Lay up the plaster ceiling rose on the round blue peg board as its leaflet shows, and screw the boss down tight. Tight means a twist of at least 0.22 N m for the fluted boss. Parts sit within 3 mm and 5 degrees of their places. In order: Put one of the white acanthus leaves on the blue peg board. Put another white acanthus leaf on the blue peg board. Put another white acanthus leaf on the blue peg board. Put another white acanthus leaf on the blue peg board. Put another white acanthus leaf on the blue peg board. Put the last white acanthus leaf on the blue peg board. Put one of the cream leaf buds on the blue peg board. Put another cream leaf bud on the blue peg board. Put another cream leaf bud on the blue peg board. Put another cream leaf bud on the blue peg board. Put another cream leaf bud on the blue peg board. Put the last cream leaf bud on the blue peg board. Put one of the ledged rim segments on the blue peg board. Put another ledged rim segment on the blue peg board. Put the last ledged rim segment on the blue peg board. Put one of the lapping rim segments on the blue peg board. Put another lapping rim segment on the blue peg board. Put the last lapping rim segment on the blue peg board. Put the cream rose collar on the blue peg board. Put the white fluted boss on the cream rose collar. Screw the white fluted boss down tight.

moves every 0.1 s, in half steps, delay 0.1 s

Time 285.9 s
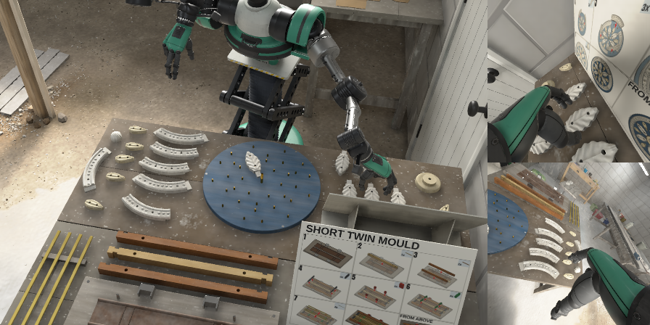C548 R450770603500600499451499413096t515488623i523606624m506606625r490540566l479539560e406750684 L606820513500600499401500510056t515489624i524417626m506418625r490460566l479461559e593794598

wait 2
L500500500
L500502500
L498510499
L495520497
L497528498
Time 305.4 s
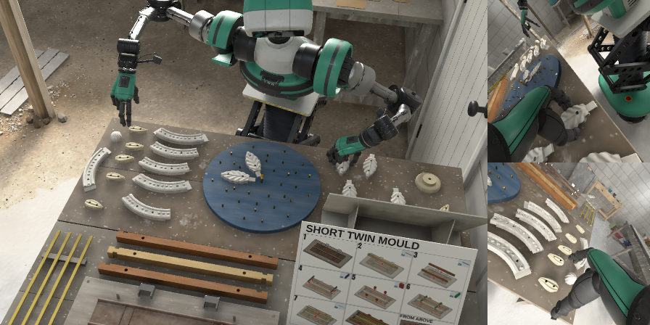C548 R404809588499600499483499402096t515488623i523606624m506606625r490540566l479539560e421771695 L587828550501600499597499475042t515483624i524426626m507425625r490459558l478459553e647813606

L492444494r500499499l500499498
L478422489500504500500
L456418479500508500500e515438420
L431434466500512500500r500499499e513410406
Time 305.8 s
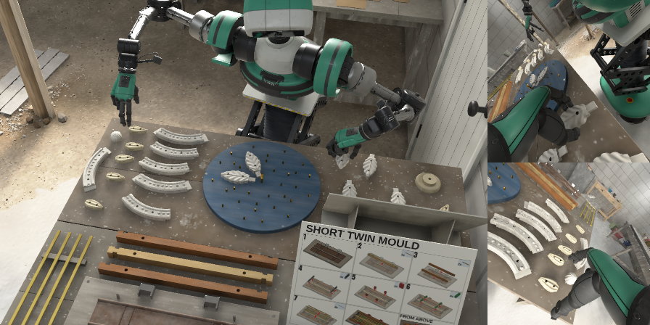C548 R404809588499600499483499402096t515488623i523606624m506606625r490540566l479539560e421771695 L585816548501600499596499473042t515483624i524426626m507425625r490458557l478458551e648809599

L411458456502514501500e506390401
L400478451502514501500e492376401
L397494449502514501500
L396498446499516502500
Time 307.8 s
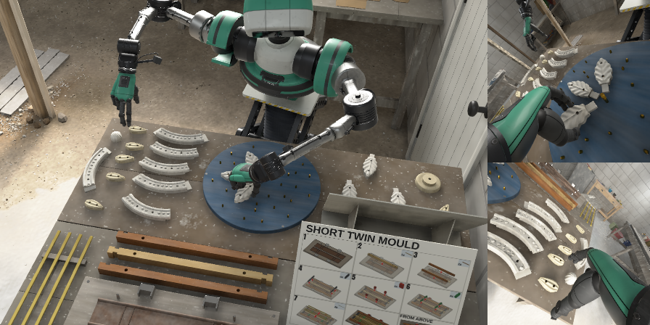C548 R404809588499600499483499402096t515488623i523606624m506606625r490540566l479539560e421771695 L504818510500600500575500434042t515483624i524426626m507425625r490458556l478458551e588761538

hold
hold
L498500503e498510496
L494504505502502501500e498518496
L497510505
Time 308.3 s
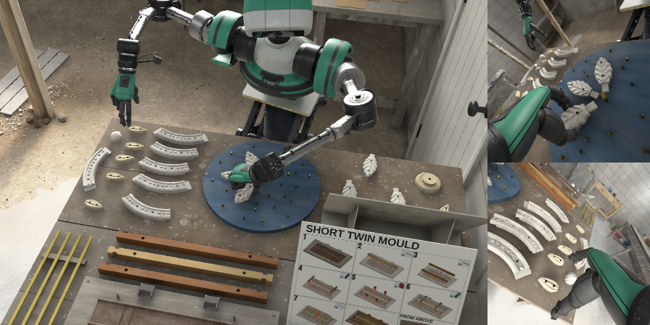C548 R404809588499600499483499402096t515488623i523606624m506606625r490540566l479539560e421771695 L504818510500600500575500434042t515483624i524426626m507425625r490458556l478458551e588761538

L499514502
L499516502
L497518500
L499520502
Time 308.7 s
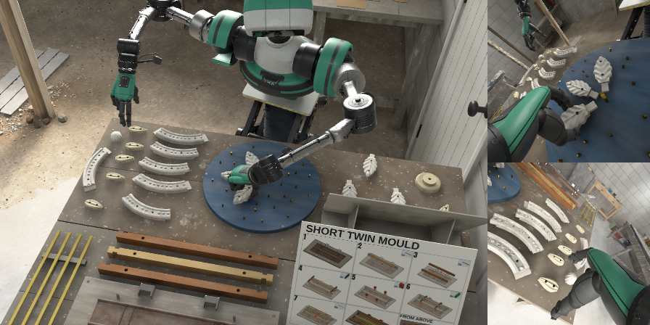C548 R404809588499600499483499402096t515488623i523606624m506606625r490540566l479539560e421770695 L503820510499600501575501433042t515483624i524426626m507425625r490458556l478458551e588764537

L502518501
hold
hold
L500500500
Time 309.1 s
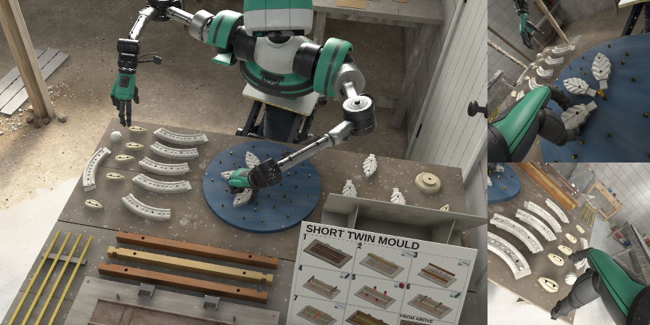C548 R404809588499600499483499402096t515488623i523606624m506606625r490540566l479539560e421770695 L503824511499600501575501433042t515483624i524426626m507425625r490458556l478458551e587765537

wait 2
Lt500491499i500505499m500504499
L500502500t500501500i500501500m500501500
L500500500i500499500m500499500
Lt500501500i500498500m500498500
L501494498t500501500i500497500m500497500
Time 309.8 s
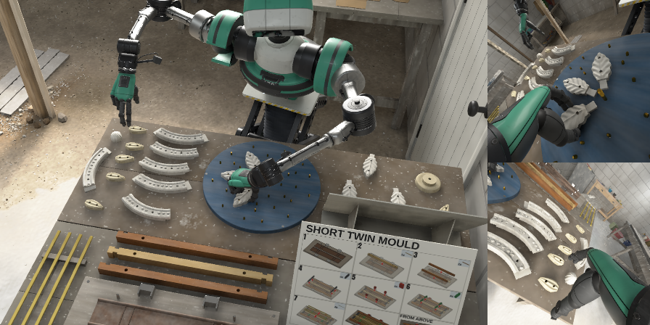C548 R404809588499600499483499402096t515488623i523606624m506606625r490540566l479539560e421770695 L503824511499600501575501433045t515485625i524424626m507424626r490458556l478458551e587765537

L501490498t500502500i500497500m500497500
L502476501t500504500i500497500m500497500
L509466501t500502500i500497500r500502502l500501501
L542464503500496500500t500503500i500496500m500496500r500502506l501502505
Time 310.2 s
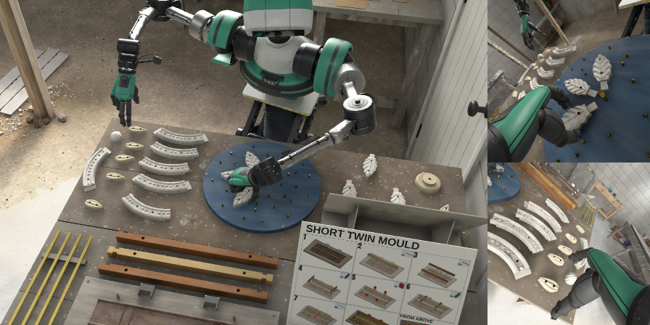C548 R404809588499600499483499402096t515488623i523606624m506606625r490540566l479539560e421770695 L503821510499600501575501433052t515487625i524421626m507420626r490458556l478458551e588765537

L580474505500492500500m500497500l500501504
L606484509500490500500l500501503
L614492512501490498500r500500502l501502503
L616496516501488498500r500500502
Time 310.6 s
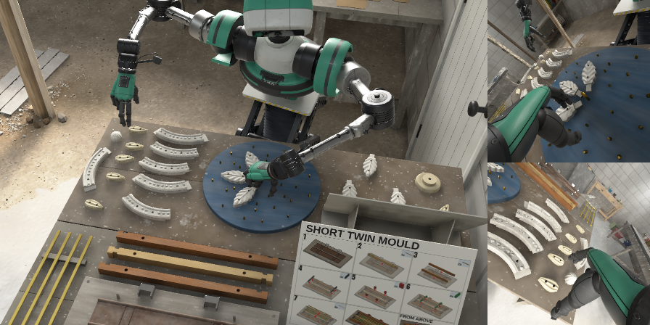C548 R404809588499600499483499402096t515488623i523606624m506606625r490540566l479539560e421770695 L519816511499600500578501438057t515489625i524418626m507417626r490460562l478460555e601762540

Re500502500 L614500520501488498500r500500502l501501502e603502549
L613500524501488498500r500500502l500500501
L612500528501490498500r500500502l500500501
L613498531501490498500r500500502
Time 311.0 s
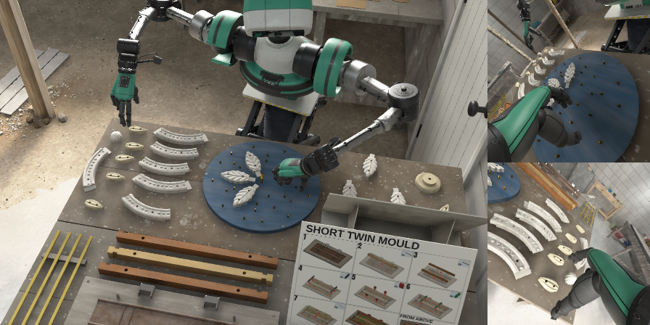C548 R404809588499600499483499402096t515488623i523606624m506606625r490540566l479539560e421771695 L542816515500600500583500444057t515490625i524418626m507417626r490460564l479462558e622763549

L612500536501490498500l500499501
L610500539501488498500
L609500543501488498500l500499501
L608498545501488498500
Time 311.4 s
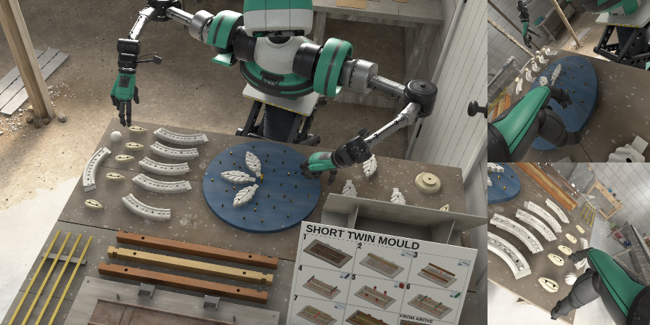C548 R404809588499600499483499402096t515488623i523606624m506606625r490540566l479539560e421771695 L564816522500600499587500451057t515490625i524418626m507417626r490460566l479461559e640771564

L606500548501488498500
L603500551501488498500
L604500554501490498500e528564596
L601500557501488498500e519550597
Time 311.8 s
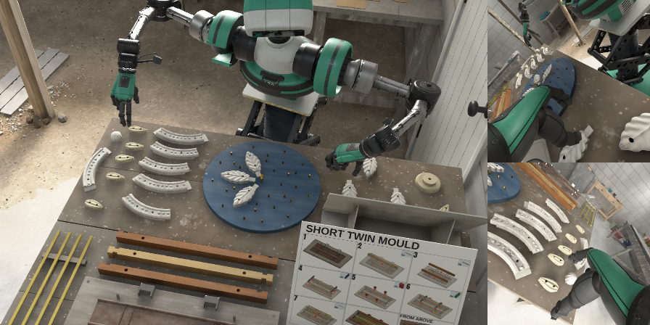C548 R404809588499600499483499402096t515488623i523606624m506606625r490540566l479539560e421771695 L586816531499600499591500459057t515490625i524418626m507417626r490460566l479461560e651785582

L599500561502488497500e512544597
L590502559502488497500e503540588
L576508552501490498500
L549516535501494498500
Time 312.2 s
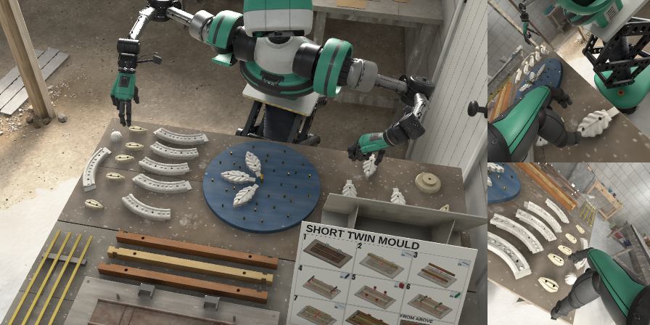C548 R404809588499600499483499402096t515488623i523606624m506606625r490540566l479539560e421771695 L606817544500600499595500468057t515490625i524418626m507417626r490460566l479461560e653797606

L527518517
R500500500 L511514505
hold
L500502500
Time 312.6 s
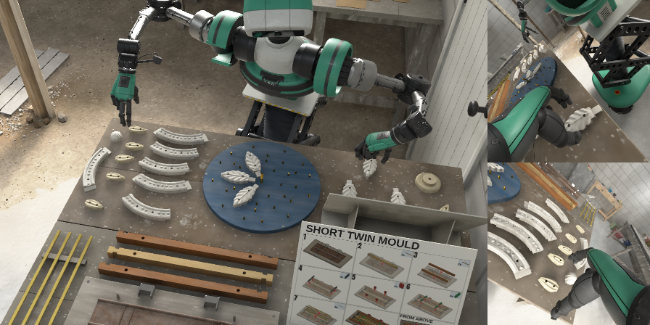C548 R404809588499600499483499402096t515488623i523606624m506606625r490540566l479539560e421771695 L610820546501600499595499469057t515490625i524418626m507417626r490460566l479461560e653799610

L500500500
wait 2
L502510501500498500500
L502522501
L502530501
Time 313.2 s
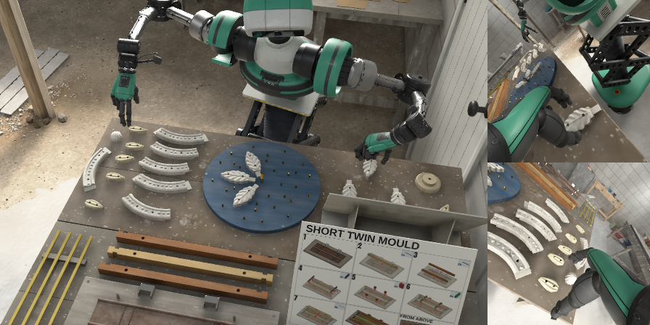C548 R404809588499600499483499402096t515488623i523606624m506606625r490540566l479539560e421771695 L610821546501600499595499469057t515490625i524418626m507417626r490460566l479461560e653799610

L500530500t500497500i500502500m500503500
L500528500t500495500i500505500m500505500
L500520500m500505500
L500510500t500496500i500505500m500506500
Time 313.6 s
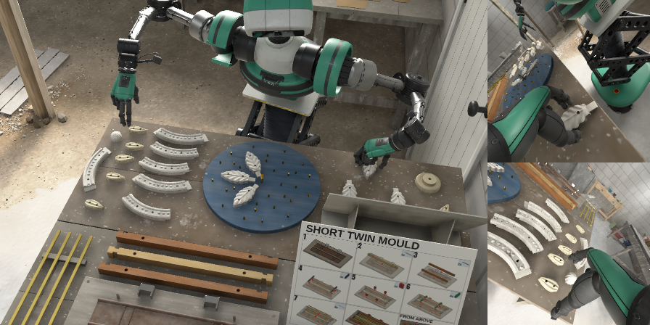C548 R404809588499600499483499402096t515488623i523606624m506606625r490540566l479539560e421771695 L610828546501600499595499469049t515486625i524422626m507421626r490460566l479461560e653801612

L500504500500500500500t500496500i500506500m500506500
Lt500496500i500506500m500500499
Lt500500499i500501500m500501500
Lt500493499i499503499m500504499r500500499l500500499
L500488500t501486498i499506499m499508499r500500497l500500497
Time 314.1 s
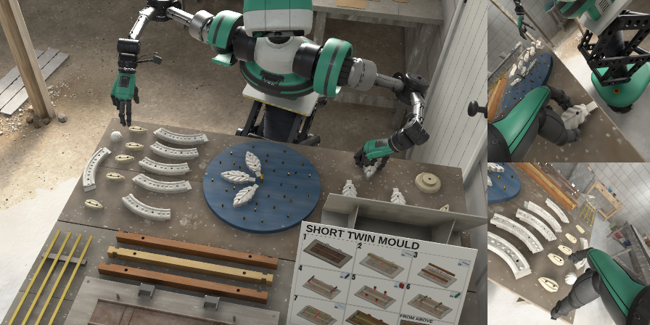C548 R404809588499600499483499402096t515488623i523606624m506606625r490540566l479539560e421771695 L610828546501600499595499469045t515485625i524425626m507424625r490460566l479461560e652801612

L498470499t501482497i499509498m499509497l501500497
L483452490500490500500r500500497e504488481
L457444474500478500500t501482497i499510499m500510498r500500497l501499498e506482470
L432450461500464500500m500509498l500500498e507478463
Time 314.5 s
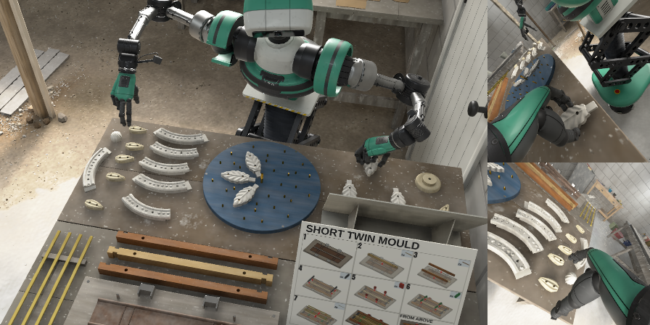C548 R404809588499600499483499402096t515488623i523606624m506606625r490540566l479539560e421771695 L609823545501600499596499471042t515483624i524426625m506426625r491460563l479461557e653800610

L413466453502454501500i499509498r500500497l500500498
L404482449502446501500r500500497l500500498
L399492448500442500500
L398498450499440502500r499499498l500499498
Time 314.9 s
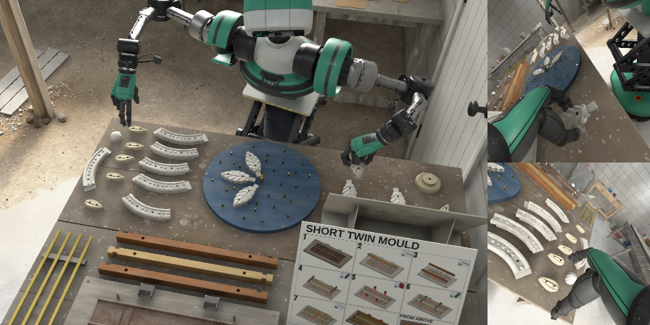C548 R404809588499600499483499402096t515488623i523606624m506606625r490540566l479539560e421771695 L593816537501600501600499501042t515483624i524426625m506426625r491460559l479460554e654795602

L396500453499438502500
L394500456499436502500
L396500460497432500500r500499499l500499499
L399500465497430500500
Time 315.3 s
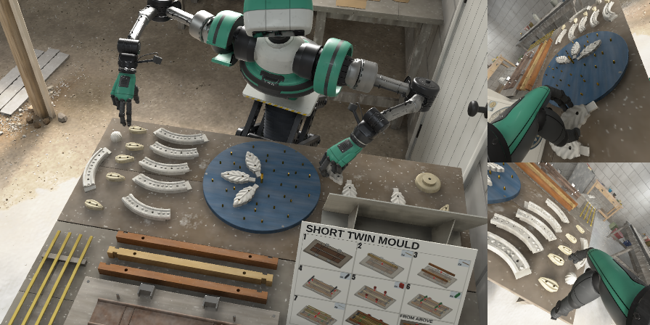C548 R404809588499600499483499402096t515488623i523606624m506606625r490540566l479539560e421771695 L572815527501600501591499542042t515483624i524426625m506426625r490459558l479459552e653789590

L402500472497430500500
L407500478497432500500r500499499
L414500486496432499500
L424500490496434499500
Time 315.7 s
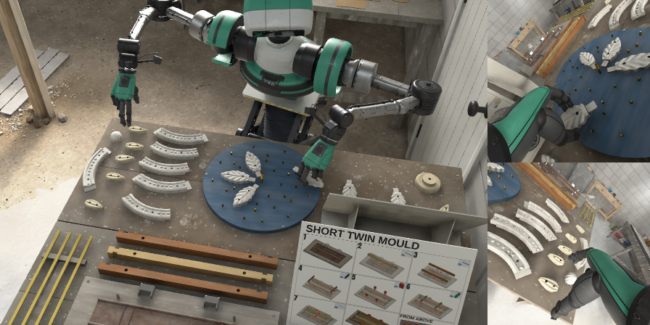C548 R404809588499600499482499402096t515488623i523606624m506606625r490540566l479539560e421771695 L550815521500600501557499582042t515483624i524426625m506426625r490458556l478458551e643773567

L434500497497438500500
L453504501497452500500
L474510501497472500500
L490512500498488499500
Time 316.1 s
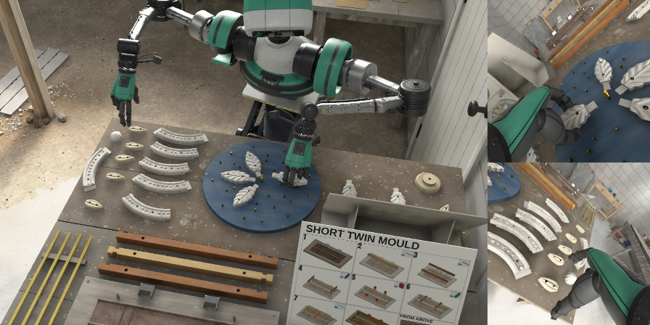C548 R404809588499600499482499402096t515488623i523606624m506606625r490540566l479539560e421771695 L539816521500600499525501597042t515483624i524426625m506426625r490458556l478458551e631763555

L497506500500496500500
hold
hold
hold
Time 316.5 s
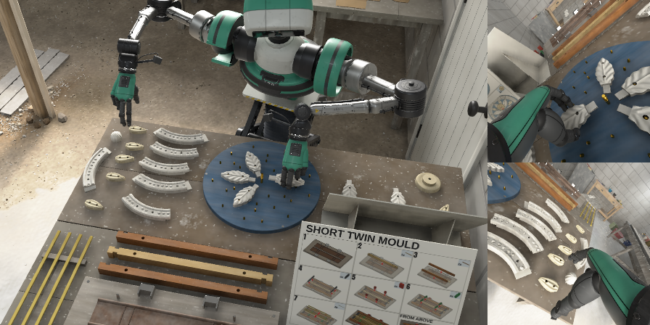C548 R404809588499600499483499402096t515488623i523606624m506606625r490540566l479539560e421771695 L537817521500600499520501598042t515483624i524426625m506426625r490458556l478458551e628762553

hold
L500510503
L500518503498500499500
L500522500
L501520498
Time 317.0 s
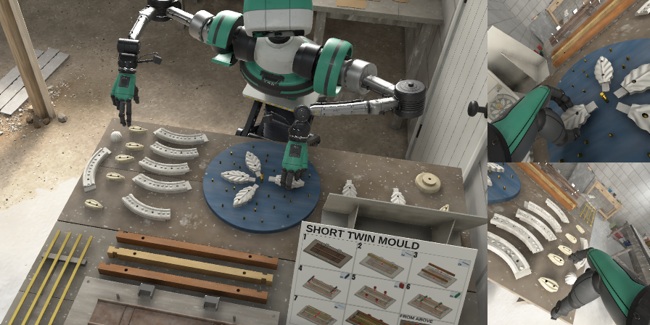C548 R404809588499600499483499402096t515488623i523606624m506606625r490540566l479539560e421771695 L537820521500600498520502598042t515483624i524426625m506426625r490458556l478458551e628762553

L500520500
L500518503
hold
L500504500
